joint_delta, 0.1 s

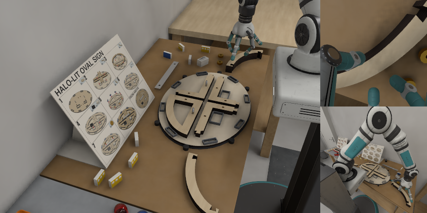R joints 63 36 111 1 33 -32, 287 -438 62, 0 1 -100, 86 -52 0, 49, tips 0 -32 146, 113 -36 129, 19 26 147, -19 27 146, -113 -36 129. Torso joints 763. Base. Camera 281 1014 786, 21 -77 -60, -96 -26 -1

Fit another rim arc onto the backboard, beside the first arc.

R499500501498498502499t500500500i500500500m500500500r500500500l500500500 B500500500
